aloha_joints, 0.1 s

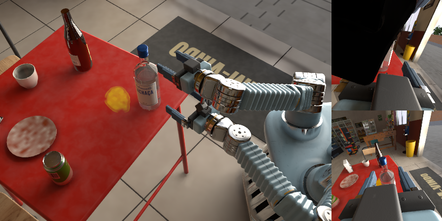R joints -72 66 -92 48 -17 72 61, 598 -55 275, 62 -76 -17, -77 -63 0, 64. L joints 43 42 86 116 25 -17 -79, 571 -25 131, 68 -74 0, -74 -68 0, 94. Torso joints 236. Camera 608 662 1000, 1 -60 -80, -100 5 -5
[0.743, 0.727, 1.501, 2.018, 0.428, -0.304, -1.371, 1.00, -1.259, 1.149, -1.612, 0.832, -0.300, 1.250, 1.059, 0.68, 0.236]

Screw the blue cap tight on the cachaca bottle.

done
